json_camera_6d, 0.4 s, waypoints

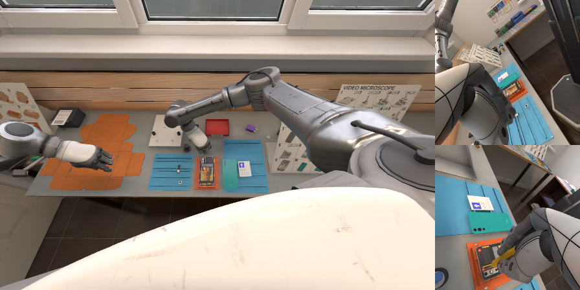R -72 19 799, -2 50 86, 71 62 -34, 4, tips 17 38 134, 26 58 135, 8 59 135, -11 38 70. L -406 88 589, 17 49 85, -99 8 15, 0, tips 23 -48 87, 19 -52 135, 6 -47 80, -11 -44 71. Base. Head -18 60. Camera 829, 0 -50 -87
{"right": {"position": [-0.072, 0.019, 0.799], "rotation": [0.705, -0.607, 0.365, 0.709, 0.616, -0.345], "gripper": 0.004, "thumb": [0.017, 0.038, 0.134], "index": [0.026, 0.058, 0.135], "middle": [0.008, 0.059, 0.135], "ring": [-0.011, 0.038, 0.070]}, "left": {"position": [-0.406, 0.088, 0.589], "rotation": [-0.001, 0.866, -0.500, -0.985, 0.085, 0.149], "gripper": 0.000, "thumb": [0.023, -0.048, 0.087], "index": [0.019, -0.052, 0.135], "middle": [0.006, -0.047, 0.080], "ring": [-0.011, -0.044, 0.071]}, "base": [0.000, 0.000, 0.000], "head": [-0.315, 1.046]}

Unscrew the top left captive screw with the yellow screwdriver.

{"right": {"position": [-0.072, 0.019, 0.799], "rotation": [0.999, 0.052, 0.007, -0.042, 0.868, -0.495], "gripper": 0.000, "thumb": [0.020, 0.055, 0.128], "index": [0.024, 0.050, 0.132], "middle": [0.006, 0.048, 0.130], "ring": [-0.011, 0.038, 0.070]}, "left": {"position": [-0.406, 0.088, 0.589], "rotation": [-0.001, 0.866, -0.500, -0.985, 0.084, 0.149], "gripper": 0.000, "thumb": [0.023, -0.048, 0.087], "index": [0.018, -0.052, 0.135], "middle": [0.006, -0.047, 0.080], "ring": [-0.011, -0.044, 0.071]}, "base": [0.000, 0.000, 0.000], "head": [-0.313, 1.046]}
